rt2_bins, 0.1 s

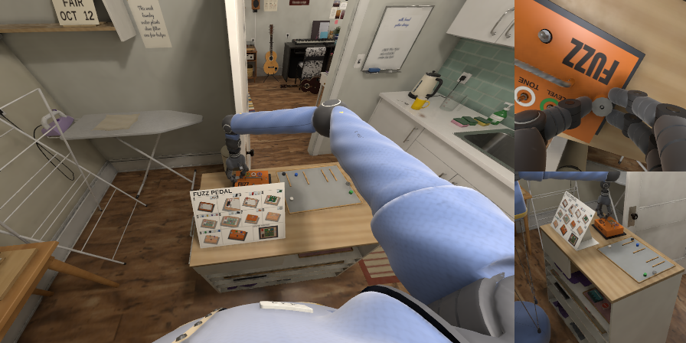R 840 15 81, 0 0 -100, -29 96 0, 18, tips 0 -21 175, 15 19 177, -15 19 177. Base. Camera 138 -15 867, 68 -9 -73, -13 -99 0

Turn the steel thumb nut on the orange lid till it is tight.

0 128 128 128 128 128 166 223 128 128 128 128 128 128 128 128 128 128 128 128
